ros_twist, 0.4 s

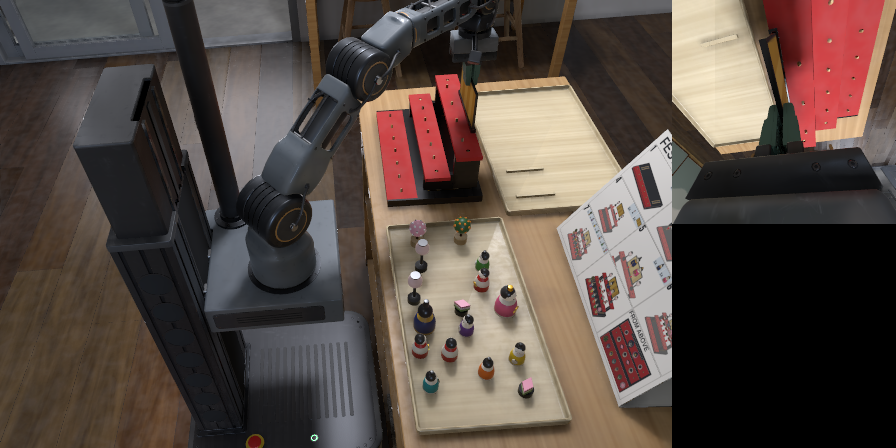R 515 327 218, -1 -9 -100, -100 4 0, 4. Base. Camera 175 -831 962, 0 70 -72, 100 -6 -6

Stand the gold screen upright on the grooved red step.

twist: {linear: {x: 0.001, y: -0.014, z: -0.012}, angular: {x: 0.08, y: 0.02, z: 0.00}}
gripper: {position: 0.000}
cmd_vel: {linear: {x: 0.000, y: 0.000}, angular: {z: 0.000}}
